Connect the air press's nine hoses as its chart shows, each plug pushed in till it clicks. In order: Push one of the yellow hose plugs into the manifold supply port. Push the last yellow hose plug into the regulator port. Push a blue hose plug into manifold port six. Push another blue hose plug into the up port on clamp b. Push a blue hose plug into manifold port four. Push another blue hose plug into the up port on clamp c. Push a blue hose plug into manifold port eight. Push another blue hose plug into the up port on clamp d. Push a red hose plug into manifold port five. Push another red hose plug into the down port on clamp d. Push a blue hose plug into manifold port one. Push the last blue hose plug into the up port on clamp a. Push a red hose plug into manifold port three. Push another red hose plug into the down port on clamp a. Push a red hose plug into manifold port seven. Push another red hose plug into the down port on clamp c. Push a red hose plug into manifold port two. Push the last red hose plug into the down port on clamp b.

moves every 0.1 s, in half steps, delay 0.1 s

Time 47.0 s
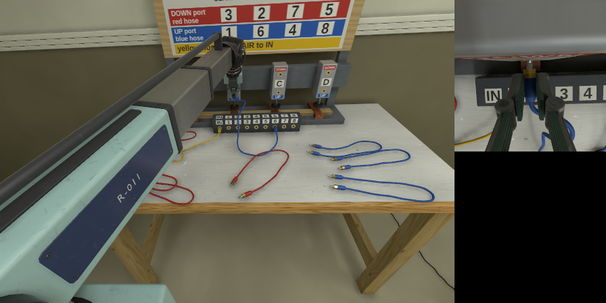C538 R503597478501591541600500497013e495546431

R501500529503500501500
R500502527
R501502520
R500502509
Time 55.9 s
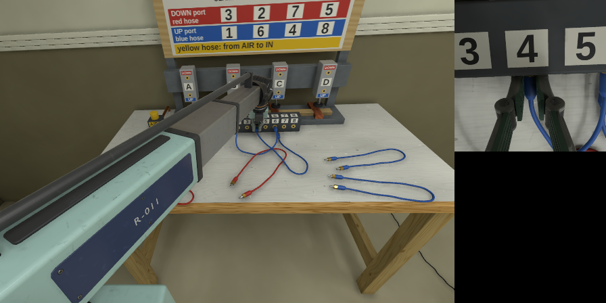C538 R528629459501595531600500497013e516572419

R501500497
hold
hold
R500498500500500500514
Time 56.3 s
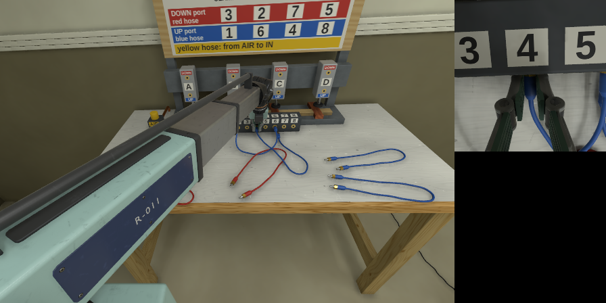C538 R528629458501595532600500497013e516572418

hold
hold
hold
R500490496
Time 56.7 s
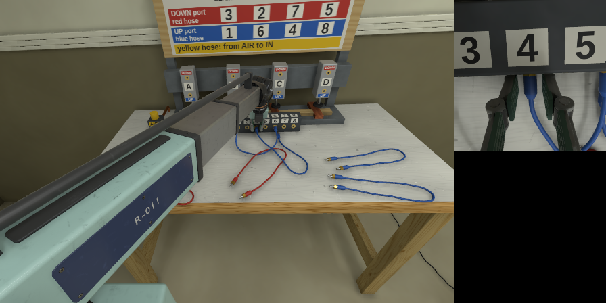C538 R528629458501595532600500497027e516572418

R500470487500498500500
R512450471497492499505
R533438454493480499500
R557448440491468500500
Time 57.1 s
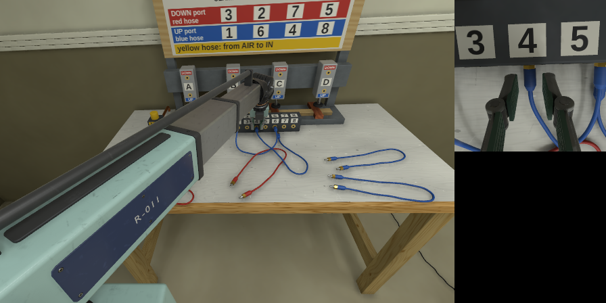C538 R528625456501595532600500498027e517568416

R578466429488460499500
R594490425486458498500
R599508425485456497500
R588526440487460496500
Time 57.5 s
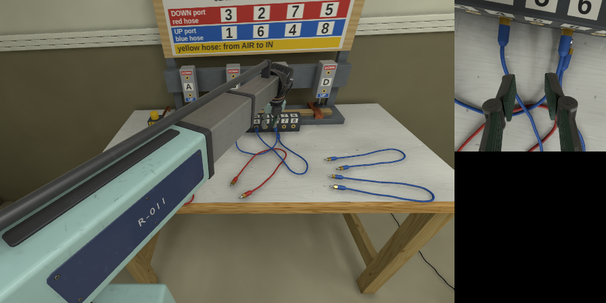C538 R543618442495597524597500524032e535561407

R562544459489466496500
R536544477492478497500
R516528492495488498500
hold
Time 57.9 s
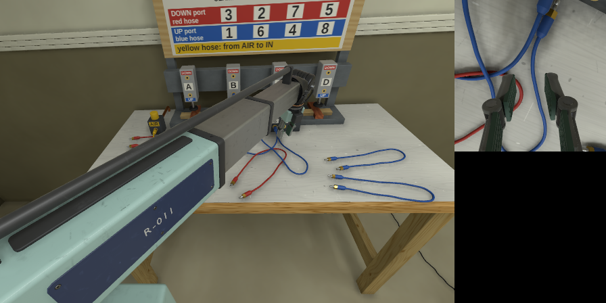C538 R554625435492598516591500542032e544567406

hold
hold
R496522504500500500488
R496542509
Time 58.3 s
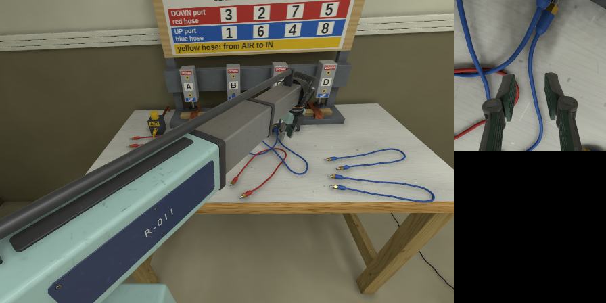C538 R554625435492598516590500543032e544567406

R494554510
R497548508
R499532503
R500522500
